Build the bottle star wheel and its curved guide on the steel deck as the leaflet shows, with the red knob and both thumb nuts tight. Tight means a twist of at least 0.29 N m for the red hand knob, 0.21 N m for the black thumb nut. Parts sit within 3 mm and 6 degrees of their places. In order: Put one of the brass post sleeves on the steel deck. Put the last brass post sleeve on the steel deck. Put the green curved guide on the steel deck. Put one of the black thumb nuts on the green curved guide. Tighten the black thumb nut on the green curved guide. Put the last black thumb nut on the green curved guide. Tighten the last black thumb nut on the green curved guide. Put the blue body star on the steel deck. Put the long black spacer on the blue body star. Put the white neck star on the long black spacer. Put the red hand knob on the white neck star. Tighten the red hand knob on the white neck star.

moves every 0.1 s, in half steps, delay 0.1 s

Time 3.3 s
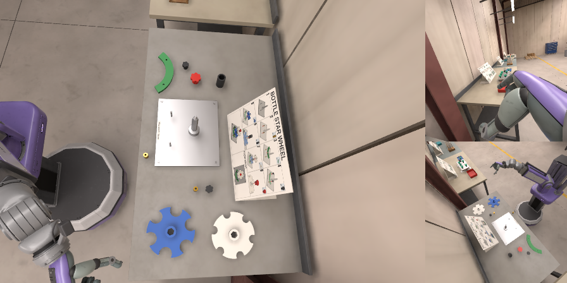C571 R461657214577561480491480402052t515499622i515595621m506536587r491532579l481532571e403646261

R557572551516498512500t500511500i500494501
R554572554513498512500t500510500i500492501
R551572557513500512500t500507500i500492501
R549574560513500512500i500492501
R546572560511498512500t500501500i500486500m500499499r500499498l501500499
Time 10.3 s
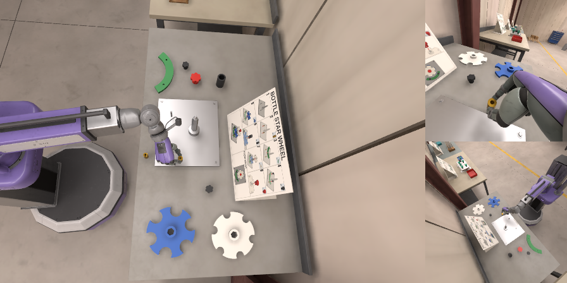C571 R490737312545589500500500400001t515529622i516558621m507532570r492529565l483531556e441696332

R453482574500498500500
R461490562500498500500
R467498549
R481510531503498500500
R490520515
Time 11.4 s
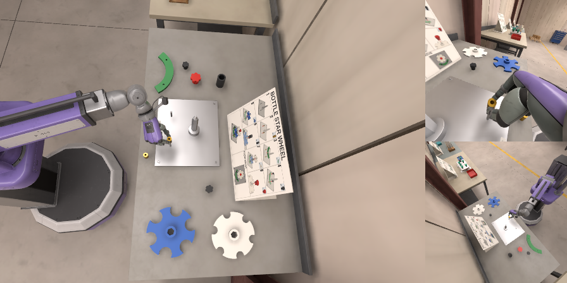C571 R479738330545589501502500400001t515529622i516558621m507532570r492529565l483531556e429695348

R500520497
R500518497501500499500
R497524497
R497532497
R499542499
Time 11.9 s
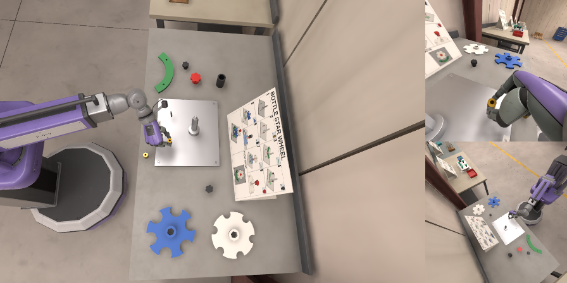C571 R479743330547588504503503400001t515529622i516558621m507532570r492529565l483531556e428700346

R499548499
R499540499
R499528499
R500514497
R500504497
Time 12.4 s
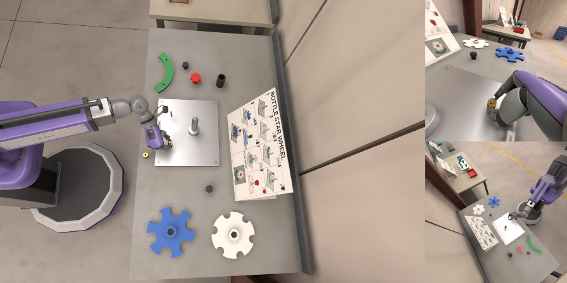C571 R479754330547588504503503400001t515529622i516558621m507532570r492529565l483531556e428709347

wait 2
Rt501506498i501496499r500500499l500500501
Rt499500500i500501500r500500499l499500500
Rt500499500r499500500l501500500
Rr499500500l501500500
R499500499t500499500i500501500r501500500l501500500
Rr501500500
Rt500495500i499505501m500500501l500500501
Rt500493499i499511501m500501508r500500504l500500506
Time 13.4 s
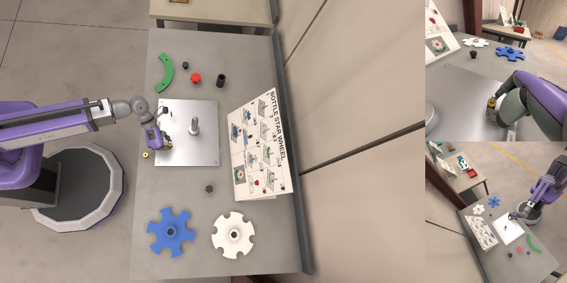C571 R479755330547588504503503400005t515526622i516560622m507532570r492528565l483531556e428709346

Rt500491500i499514501m500501511r499502509l499500510
Rt500491500i499514501m499502510l499501510
Rt500491500i500511500m499502506r499501506l499501505
Rt500495500m499503505r500501503l500501502
Rt500498500m500501503r500501503l500501502
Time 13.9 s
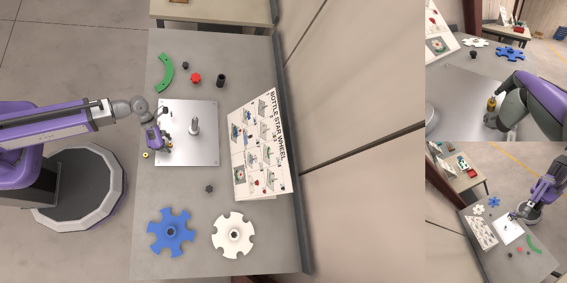C571 R479755330547588504503503400028t515514622i515578623m506535582r491530575l482532566e428709346

Rt500501500m500501503l500500504
Rt500502500m500501502l500500504
Rt500502500m500501502r500500501
hold
Rm500500501
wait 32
R494488497
R484472497
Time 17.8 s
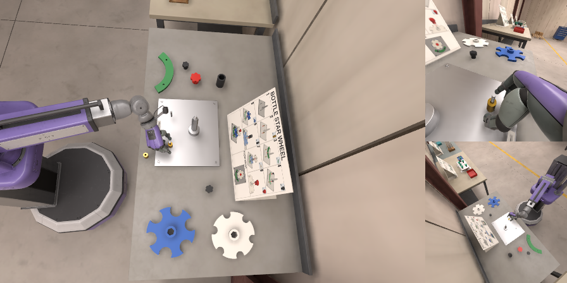C571 R479755330547588504503503400028t515515622i515580623m506536587r491531578l482532570e428709346

R467458492500504503500
R451452486499512510500
R442456481498520517500
R435464477500524521500
R432470474501524523500
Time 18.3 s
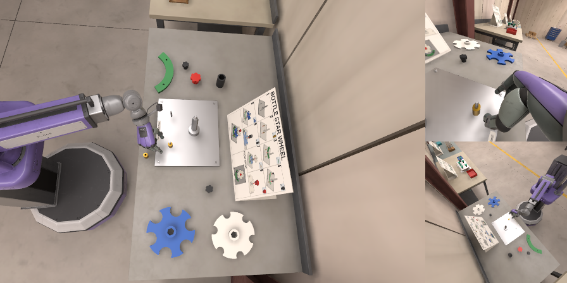C571 R470745327541591500495502400028t515515622i515580623m506536587r491531578l482532570e424700346

R432478471501524523500
R440490471500524521500
R453506474501520517500
R471516482502514513500
R488524489500508508500
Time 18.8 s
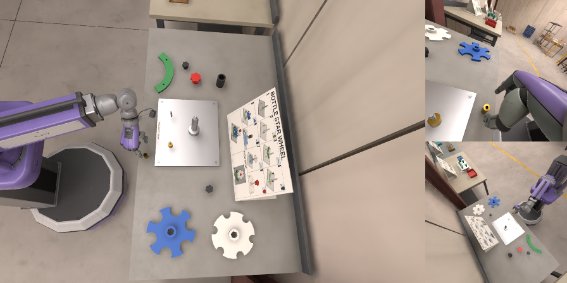C571 R453742320524597494475500403028t515515622i515580623m506536587r491531578l482532570e421695342

R500520494
hold
R499500499
R499500499
hold
hold
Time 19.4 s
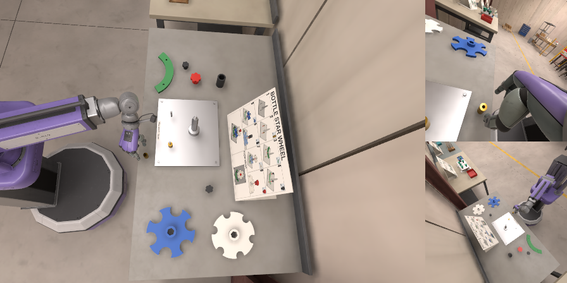C571 R451746319520598494471500404028t515515622i515580623m506536587r491531578l482532570e422697341

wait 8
R503516497500502500500
R507536495
R508544497
R508542497
R505534497503500500500
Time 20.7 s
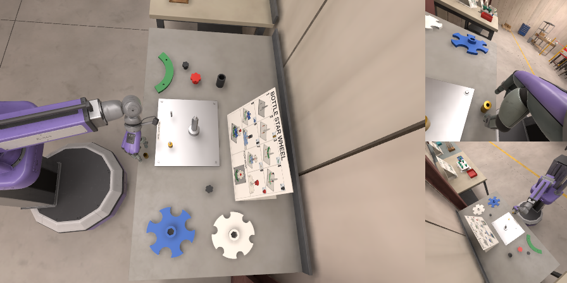C571 R453752318520598493470499405028t515515622i515580623m506536587r491531578l482532570e424703341

R503524497
R501512499
hold
hold
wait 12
Ri500503500
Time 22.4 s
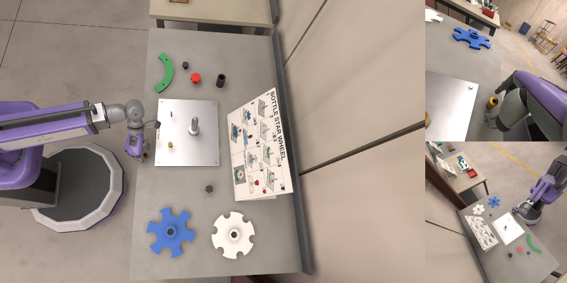C571 R454758318520598494470500405029t515515622i515580623m506536587r491531578l482532570e425707341

Rt500504500i499500500
Rt500508500i500496500
Rt500510500i500492500
Rt500508500i500493500
Rt500505500i500494500
Rt500505500i500493500
Rt500507499i500491499
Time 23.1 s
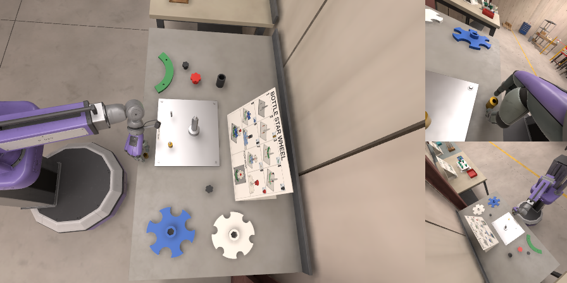C571 R454758318520598494470500405015t515525622i515573623m506536587r491531578l482532570e425707341

Rt500509500i501490499
Rt500509500i501494499
Rt500503500i501494499
Rt500502499i499500500m500500499r500500499
Rt500506497i500495499m500499496r500499496l501500498
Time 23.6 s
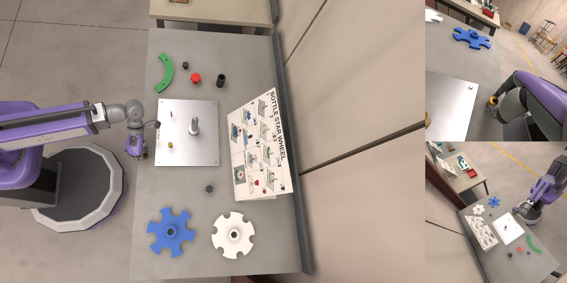C571 R454758318520598494470500405002t515533623i516564622m506536587r491531578l482532570e425707341

Rt501508496i501493498m500498496l502499496
Rt501509497i502490498m500498496r500499496
Ri501491498m500498496r500499496l502499496
Rm500498496r500499496l501499496
Rm500499496r500499496l501499496
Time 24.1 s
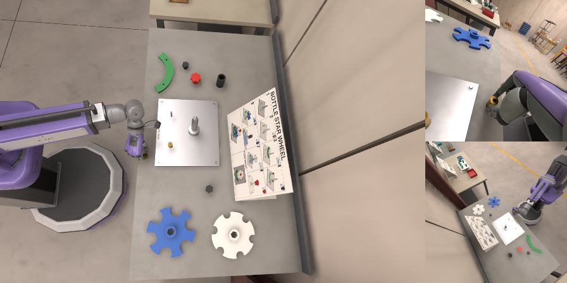C571 R454758318520598494470500405000t515534621i516563622m506534582r492530574l483531566e425707341

Rm501499496r500499496l501499496
R500496497m501499496r500499496l501500497
R501478501m500499496r500499496l501500497
R505458507500498500500m500499496r500499496
R513450525500488500500m500499496r500500496
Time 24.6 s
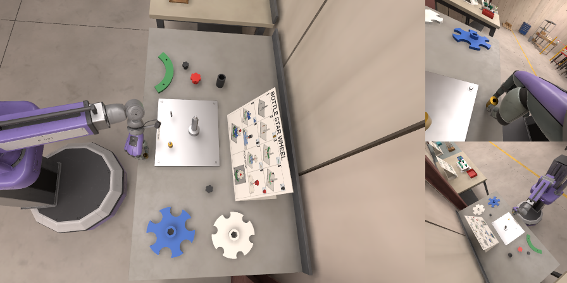C571 R454756318520598494470500405000t515534622i516563622m507533576r492529569l484530560e425706341

R522450544500478500500m500500496l500501499
R529456558499470499500
R535462563499466499500m500500497r500500497l500501499
R535470566500466500500
R535472566500466500500
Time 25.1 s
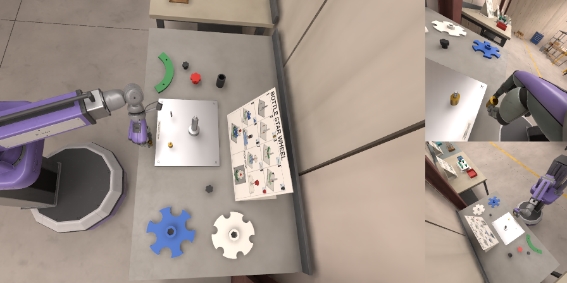C571 R460744331520598498491499400000t515534622i516563622m507532571r492528566l483531557e426696350

R534474567500466500500
R535474569501464499500
R536474567501464499500
R536478567500464500500
R535482566500466500500
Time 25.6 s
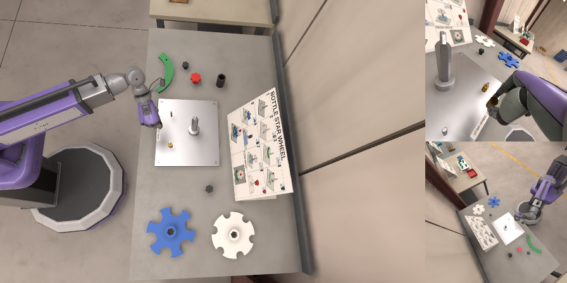C571 R470737350519598504523499403000t515534622i516563622m507532570r492528565l483531556e428691362

R535484566501468499500
R530488556501470499500
R525498547501476499500
R514510529501484499500
R506518511
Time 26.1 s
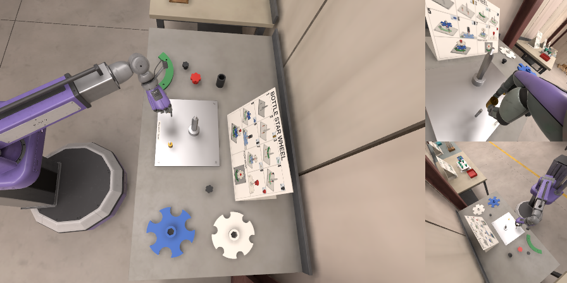C571 R479734367517598508549498413000t515534622i516563622m507532570r492528565l483531556e432688372

R500512500501498499500
R499504499
hold
hold
R497500497501500499500
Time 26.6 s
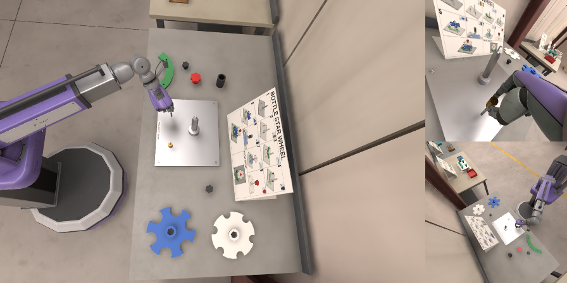C571 R480737368518598509551498414000t515534622i516563622m507532570r492528565l483531556e432691372

R496502496503500497500
R496508496
R497514497
R499518499
R499518499
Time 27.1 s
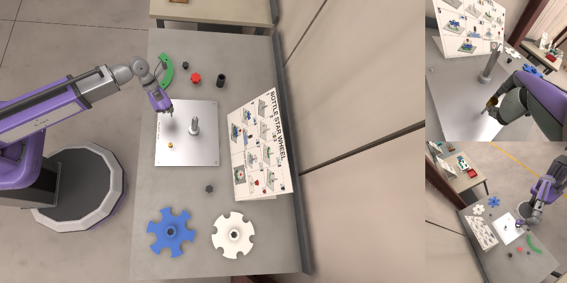C571 R479740368519598510551499414000t515534622i516563622m507532570r492528565l483531556e431693372

R499526499
R499534499
R500540497
R500544497
R499538499
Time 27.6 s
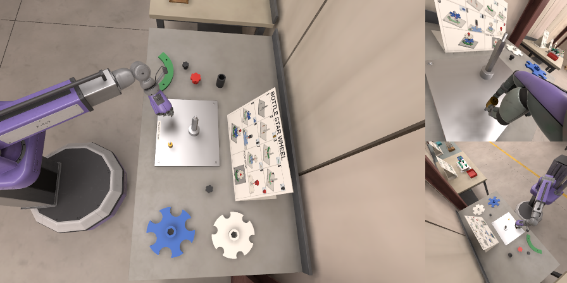C571 R479748368519598510551499414000t515534622i516563622m507532570r492528565l483531556e431700372

R499528499
hold
R500502497
hold
R499498499
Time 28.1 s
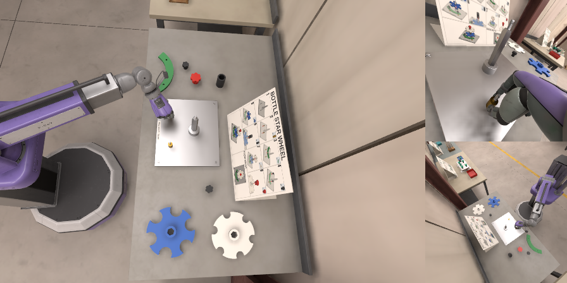C571 R479755368519598510551499414000t515534622i516563622m507532570r492528565l483531556e431705372

Rt501506498i501494499
Rt500502500i500498500
Rt500499500i500501500r500500501
Rr500500501
Rt500499500i500501500r500500499
Rt500499500i500501500r500500499
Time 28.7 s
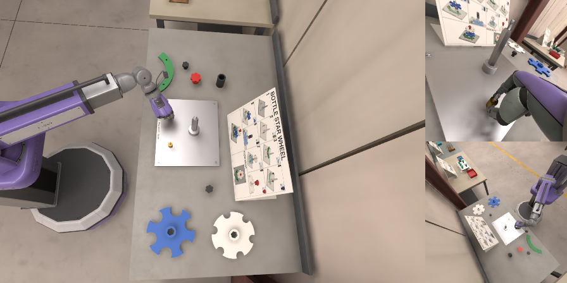C571 R479755368519598510551499414002t515532622i515565622m507532570r492528565l483531557e431705372

Rt500497500i500503500
Rt500491500i500508500m500500504r500500503l500499503
Rt500487500i500512501m499502511l499500505
Rt500486500i499515501m500502508r499502508l499501510
Rt500487500i500514500m500501505r499502507l499501507
Rt500488500i500513499m500501506r499501505
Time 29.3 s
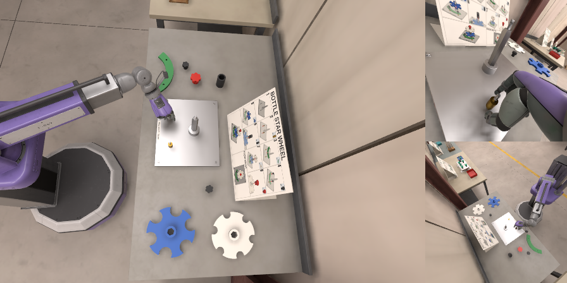C571 R479755368519598510551499414024t515518622i515580623m507534578r492529571l482531563e431705372

Rt500491500i500508499r500501503l500501502
Ri500503500m499503507r500501503l500501502
R497494497i500499500r500501503l500501505
R494474497
R492456500500498500500
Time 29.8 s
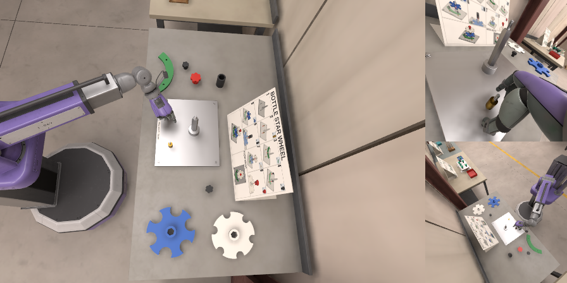C571 R479754368519598510551499414040t515507622i515588622m506536586r492531577l482532569e431705372

R490458505499484501500
R493470507496470504500
R498480509496464507500
R498484511497464506500
R498486511496462504500
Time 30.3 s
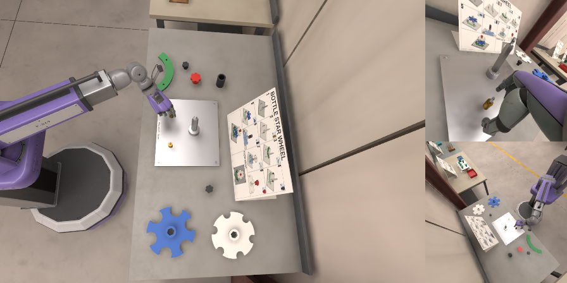C571 R477746370513599511569499427040t515507622i515588622m506536586r492531578l482532570e428698370

R498486511495462503500
R499486513493462505500
R498488514493462505500
R498490514495462503500
R498488514495462503500
